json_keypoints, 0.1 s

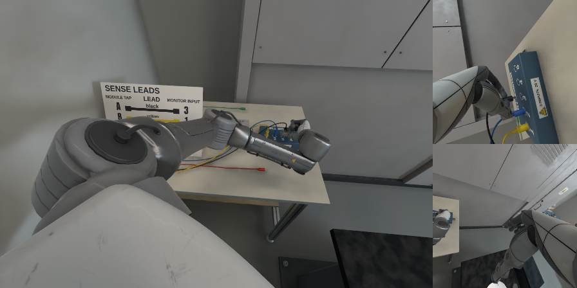R 544 -144 558, 0 0 -100, 100 0 0, 104, tips 9 -10 133, 25 112 135, 7 113 135, -11 113 131. L 736 264 86, 5 83 -55, -100 6 0, 0, tips 18 -39 122, 19 -61 124, 7 -48 68, -11 -47 60. Base. Head 46 51. Camera 110 54 706, 44 46 -77, 72 -70 0
{"right": {"points": [544.1, -144.4, 677.9, 482.0, -144.5, 558.0, 605.7, -144.5, 557.7], "thumb": [8.8, -9.9, 133.1], "index": [24.9, 112.2, 134.9], "middle": [6.5, 112.7, 135.3], "ring": [-11.4, 113.1, 131.3]}, "left": {"points": [729.6, 164.3, 151.9, 726.0, 264.7, 85.5, 745.9, 263.5, 85.6], "thumb": [17.8, -39.0, 122.0], "index": [19.0, -61.0, 123.7], "middle": [6.9, -48.4, 67.5], "ring": [-10.8, -46.8, 60.1]}, "base": [0.0, 0.0, 0.000], "head": [0.799, 0.882]}

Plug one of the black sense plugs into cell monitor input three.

{"right": {"points": [544.0, -144.3, 677.8, 482.1, -144.5, 557.9, 605.8, -144.5, 557.8]}, "left": {"points": [728.2, 165.7, 146.4, 725.6, 265.8, 79.5, 745.5, 264.6, 79.9], "thumb": [18.3, -51.8, 116.9], "index": [21.0, -49.9, 118.0], "middle": [6.8, -49.1, 67.0], "ring": [-10.8, -46.8, 60.2]}}
